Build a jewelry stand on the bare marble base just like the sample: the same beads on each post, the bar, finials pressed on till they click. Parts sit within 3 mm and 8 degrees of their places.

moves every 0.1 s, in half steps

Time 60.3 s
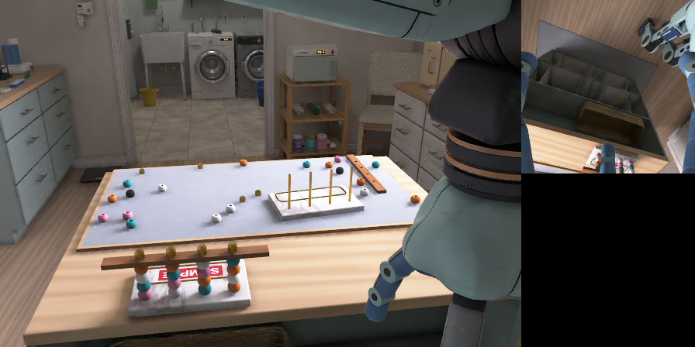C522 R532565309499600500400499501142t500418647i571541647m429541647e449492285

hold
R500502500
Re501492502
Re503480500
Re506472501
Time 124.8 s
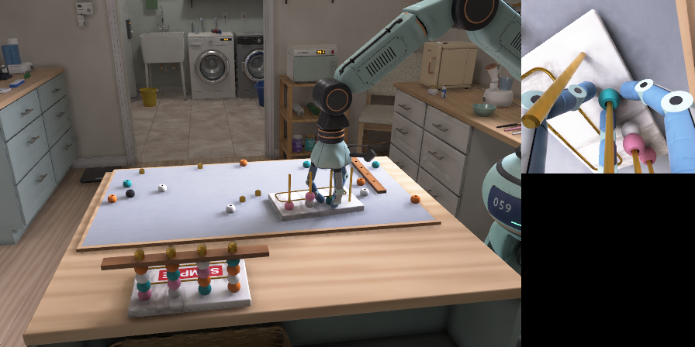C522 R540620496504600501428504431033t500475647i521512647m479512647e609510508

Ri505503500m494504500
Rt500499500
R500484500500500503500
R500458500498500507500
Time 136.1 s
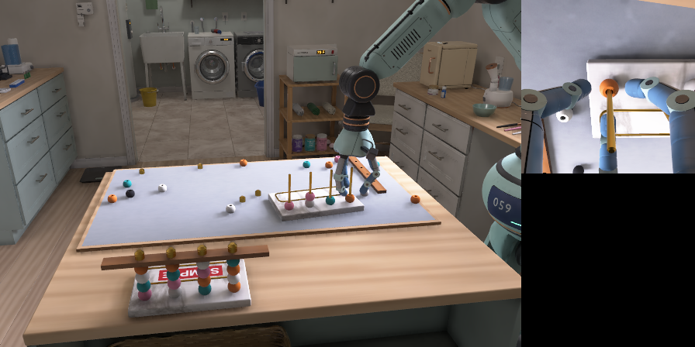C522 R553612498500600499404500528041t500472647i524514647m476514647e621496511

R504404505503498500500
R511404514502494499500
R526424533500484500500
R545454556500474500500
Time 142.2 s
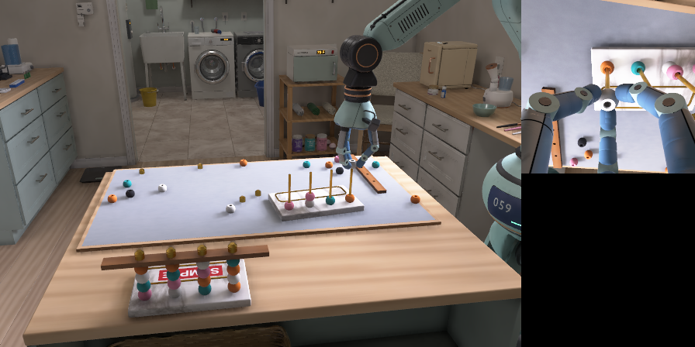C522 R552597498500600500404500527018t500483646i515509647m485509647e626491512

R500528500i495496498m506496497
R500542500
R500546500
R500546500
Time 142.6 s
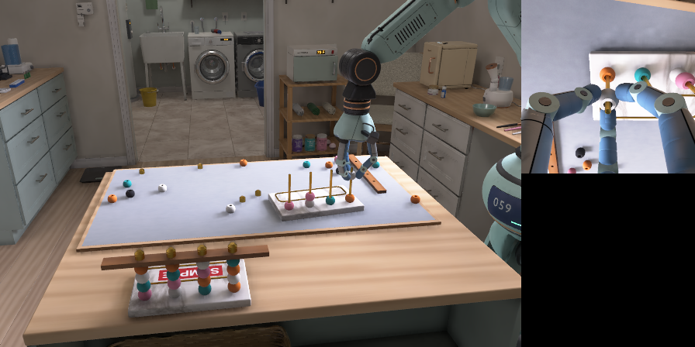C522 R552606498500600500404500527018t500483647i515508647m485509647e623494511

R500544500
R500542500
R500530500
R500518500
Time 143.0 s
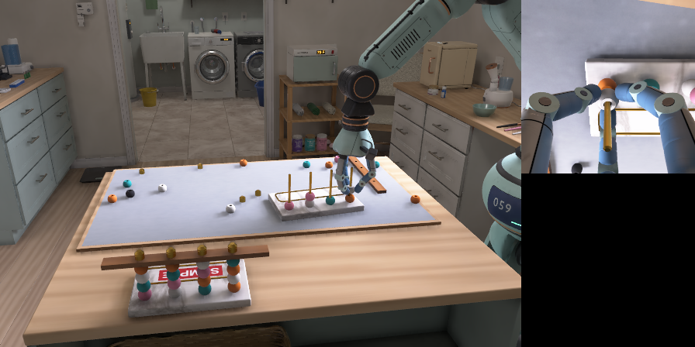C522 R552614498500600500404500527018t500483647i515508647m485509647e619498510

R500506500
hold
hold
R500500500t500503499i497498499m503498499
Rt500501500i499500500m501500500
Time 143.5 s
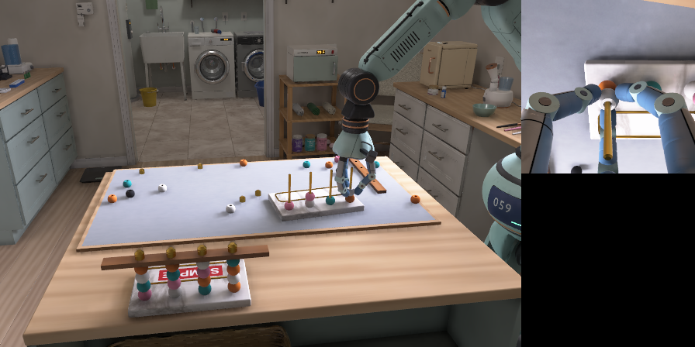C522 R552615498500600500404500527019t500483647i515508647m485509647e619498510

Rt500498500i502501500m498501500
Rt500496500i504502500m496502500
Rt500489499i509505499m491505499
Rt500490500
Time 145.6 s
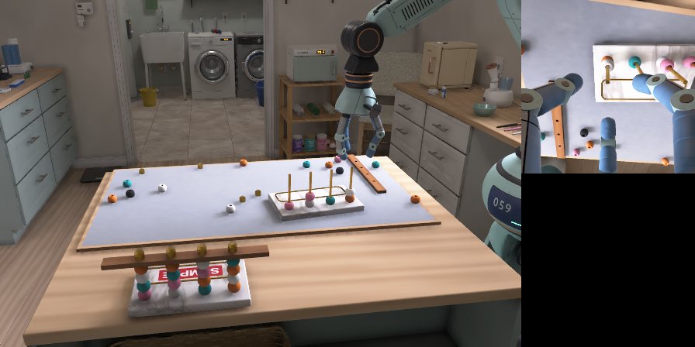C522 R552589498500600500404500527071t500456651i537521651m463521651e629489512

Rt500465497i534520496m466520496
Rt500480496
Rt500488497
hold
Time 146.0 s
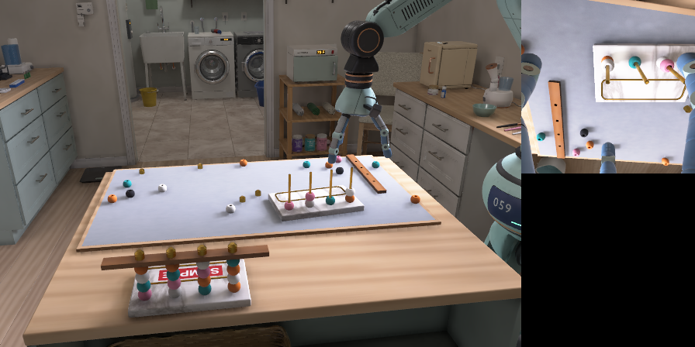C522 R552589498500600500404500527142t500420647i570541647m430541647e629489512

hold
Rt500501500
R503502500t500514500i490494500m510494500
R508504501t500513500
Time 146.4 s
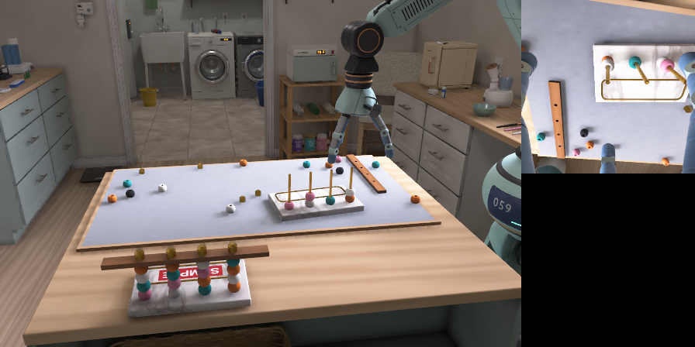C522 R552590498500600500404500527142t500421647i568540647m432540647e629489512

R514506502t500511499i491495499m509494499
R517506502t500507499i492495499m509495499
R517508502t500506500i491495500m510494500
R518510504t500505500i490494500m511494500
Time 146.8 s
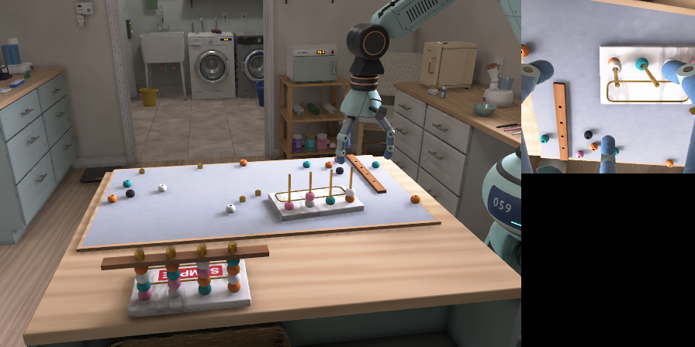C522 R556591499500600500404500527113t500435646i555532647m445532646e631487512

R521510504t500505500i490494500m511494500
R522510503t500507500i490494500m510494500
R524510501t500508500i490494500m510494499
R525512503t500509500i490494497m510494495
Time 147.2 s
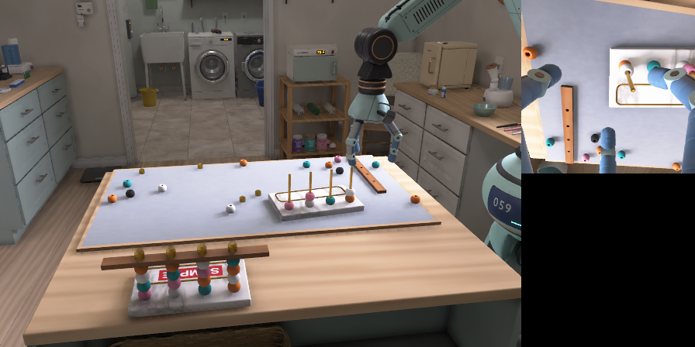C522 R561593499500600500404500527088t500443646i543525647m458524646e634485513

R525514503t500509500i490494493m510494491
R525514503t500509500i490494489m512493487
R528512503t500510497i489494489m511494491
R529514505t500512492i491495492m504498495
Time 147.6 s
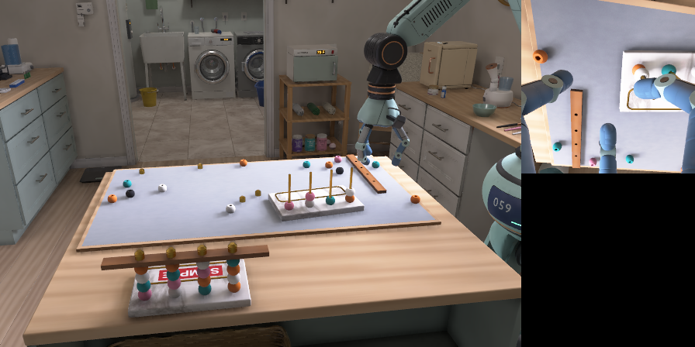C522 R567596500500600500404500527059t500454646i530517636m473516634e637484513

R528514503t500512490i496498497m503498499
R528512503t500512490i498499499
R528512503t500508497i497498499m503498499
R528514503t500500503i494497498m506497498
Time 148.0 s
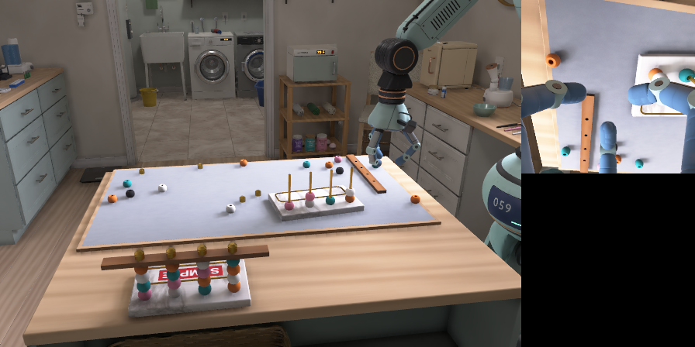C522 R573599501500600500404500527042t500470635i525514633m475514633e640482513

R528514503t500497502i499500500m501500500
R528514503t500501496i501501501m499501501
R528514503t500504495
R528514503
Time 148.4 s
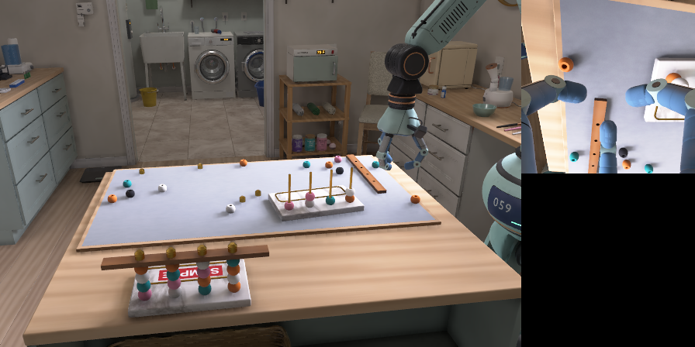C522 R579603502500600500404500527041t500470634i523514633m477514633e642481514

R528514503t500499500i499499499m501499499
R528514503t500501500i501500500m499500500
R528514503
R528512503t500502499
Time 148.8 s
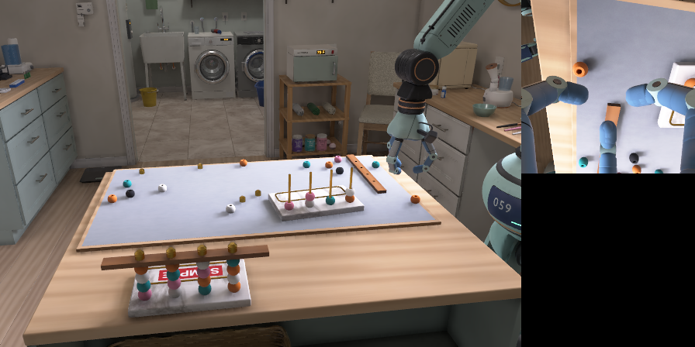C522 R585606503500600500404500527040t500471633i524514633m476514633e644480514

R527514502
R527516502
R524516501
R521516504
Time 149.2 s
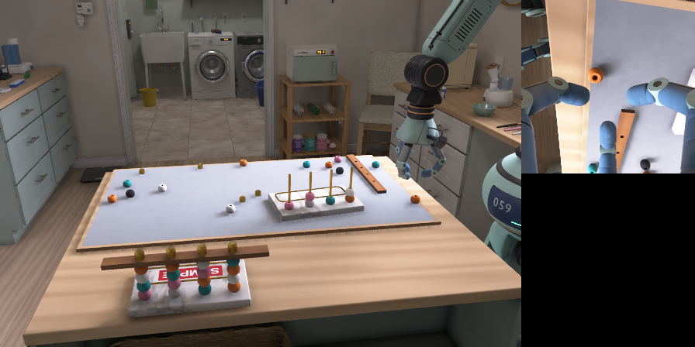C522 R591609503500600500404500527040t500472633i524514633m476514633e645479514

R518518504
R514518502
R510520500
R508520501
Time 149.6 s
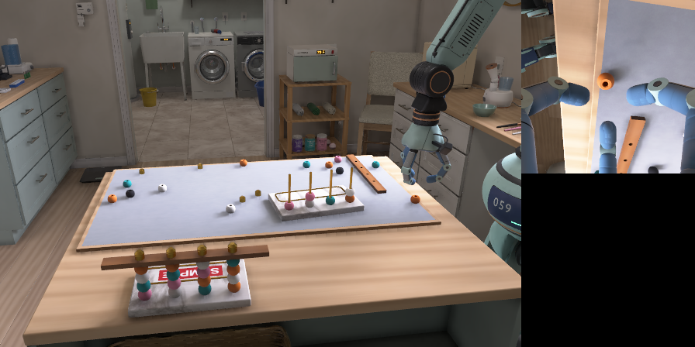C522 R594613503500600500404500527040t500472633i524514633m476514633e644480513

R506518501
R503516500
R501514502
R501512502
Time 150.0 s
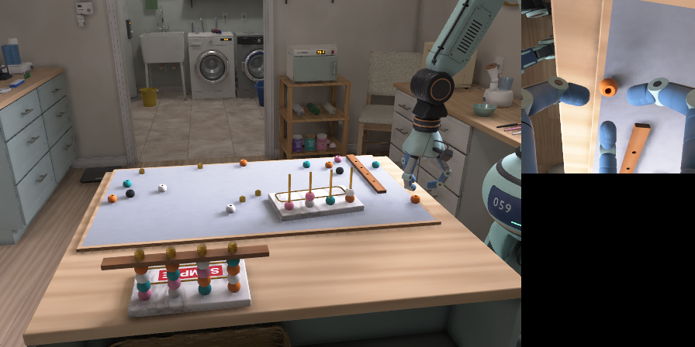C522 R595617504500600500404500527040t500472633i524514633m476514633e642481513

R500510500
hold
hold
hold
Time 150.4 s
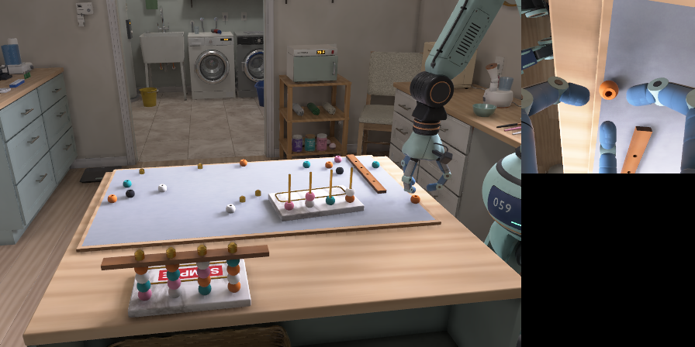C522 R595618504500600500404500527040t500472633i524514633m476514633e640482513

R498514501
R495530504
R495536504
R498534501
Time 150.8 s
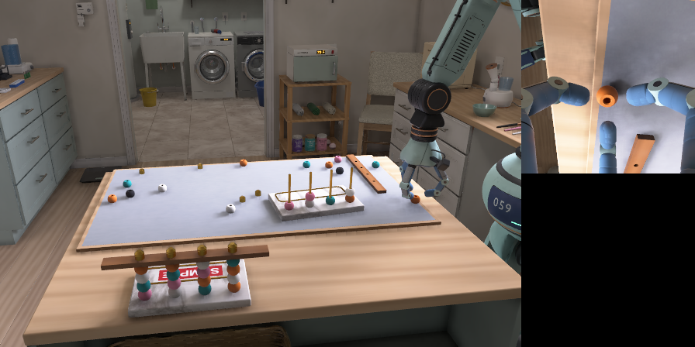C522 R595623504500600500404500527040t500472633i524514633m476514633e636484512

R502524499
R502516499
hold
hold
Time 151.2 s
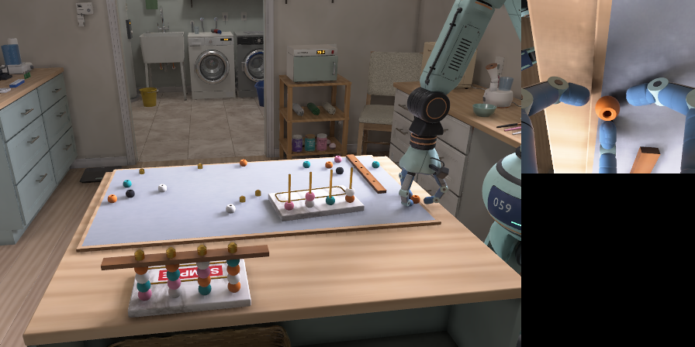C522 R595627504500600500404500527040t500472633i524514633m476514633e633487511

R500500500
hold
Rt500505500i496497500m505498500
hold
Ri495498500m505497500
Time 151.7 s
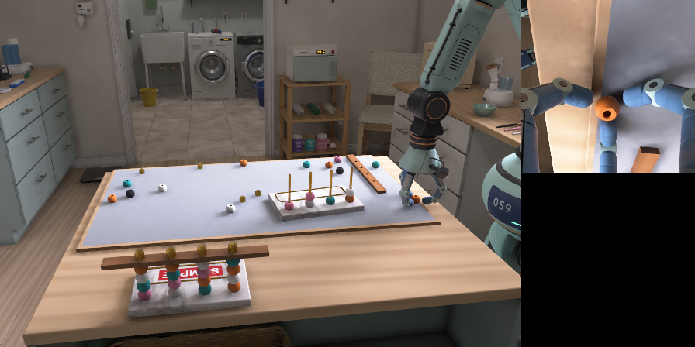C522 R595627504500600500404500527032t500476632i521512633m479512633e633487511

Rt500503500i495498500m504497500
Rt500503500i495498500m504497500
Rt500503500i496497500m505497500
Rt500503500i496497500m505497500
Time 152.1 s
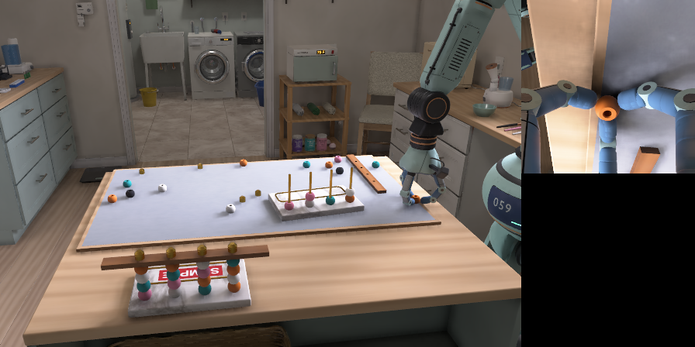C522 R595627504500600500404500527022t500480633i516509633m484509633e633486511

Rt500504500i496497500m505497500
Rt500501500i499500500m501500500
Rt500501499i497499498m503498498
Rt500501498i496498497m504498497
Rm504498497
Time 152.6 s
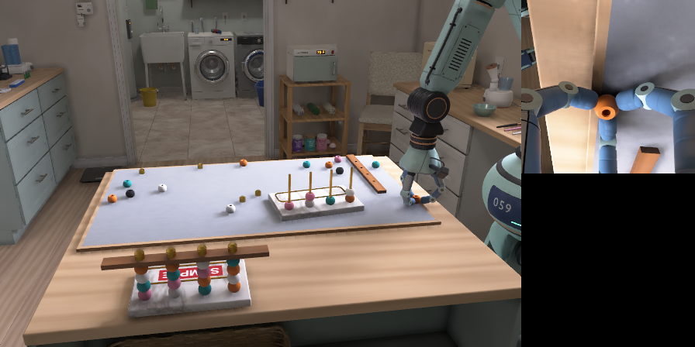C522 R595627504500600500404500527019t500480633i515509633m486508633e633486511

R500498500
R500480500t500502499i497498498
R500460500
R500436500
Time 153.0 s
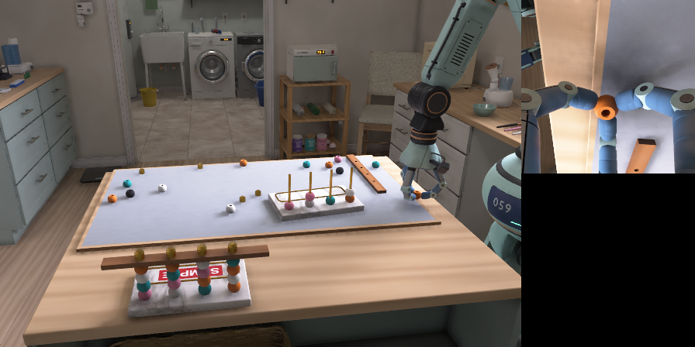C522 R595623504500600500404500527019t500480632i514508632m486508632e636484512

R496418501500502500500
R484406500
R466404496
R441422493
